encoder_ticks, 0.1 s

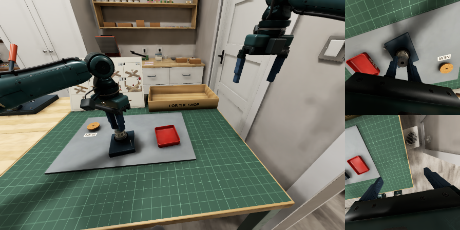R joints 138 39 -124 69 -57 103 -157, 501 -317 259, 1 0 -100, 0 -100 0, 110. L joints 101 34 -88 89 100 -98 -152, 495 150 102, 0 0 -100, 47 88 0, 25. Torso joints 294. Base. Camera 118 -9 383, 84 -8 -54, -10 -99 0
3618,2495,642,2832,1397,3216,257,110,3201,2434,1047,3061,3181,929,314,25,294,0,0,2048

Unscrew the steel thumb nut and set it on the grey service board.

3619,2494,643,2830,1398,3218,257,110,3215,2437,1028,3061,3193,939,492,17,293,0,0,2048
